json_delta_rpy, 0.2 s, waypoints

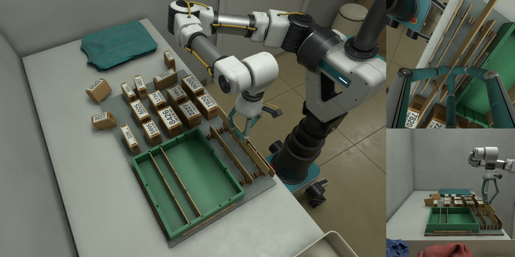R 373 -46 135, 1 0 -100, 100 1 1, 0, tips 0 -7 198, 3 4 199, -5 4 198. Base. Camera 751 301 875, -28 -50 -82, -87 50 -1

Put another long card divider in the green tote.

{"arm": {"position": {"x": 35.2, "y": 0.2, "z": 12.1}, "rotation": {"roll": -0.2, "pitch": 0.3, "yaw": -35.9}, "grip": 0.14, "thumb": {"thumb_x": 0.0, "thumb_y": 19.6, "thumb_z": -8.4}, "index": {"index_x": -22.6, "index_y": -15.0, "index_z": -13.0}, "middle": {"middle_x": 23.0, "middle_y": -14.0, "middle_z": -12.1}}, "base": {"forward": 0.0, "left": 0.5, "turn_left": 0.0}}
